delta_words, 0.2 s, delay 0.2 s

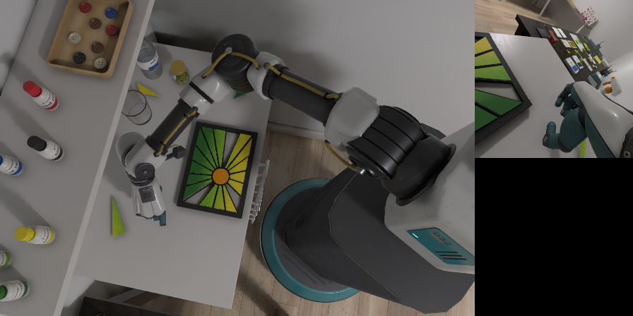R -219 1001 115, -7 100 -6, 25 -4 -97, 18, tips 17 24 106, 17 70 107, 6 44 74, -10 40 66, -21 39 60. Base. Camera 1038, -1 97 25, 100 1 0

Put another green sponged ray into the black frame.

R left 48 near 10 cw 28 tipleft 5 close 1t500500500i500500500m500500500r500500500l500500500 B500500500
